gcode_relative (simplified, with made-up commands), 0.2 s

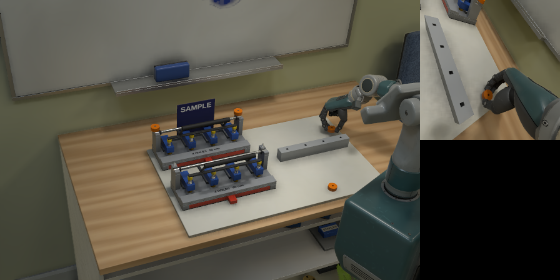R 545 -517 39, 0 0 -100, 96 28 -1, 19, tips 15 28 124, 24 62 125, 6 63 125, -10 41 58, -22 41 52. Camera -320 953 1197, 56 -57 -60, -69 -72 4

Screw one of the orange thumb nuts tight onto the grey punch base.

G91 G1 X3.8 Y37.2 Z19.8 A0.0 B0.0 C0.0 S3.3
M100 (thumb) 0.0 1.0 -0.9
M100 (little) -0.4 0.8 -1.0
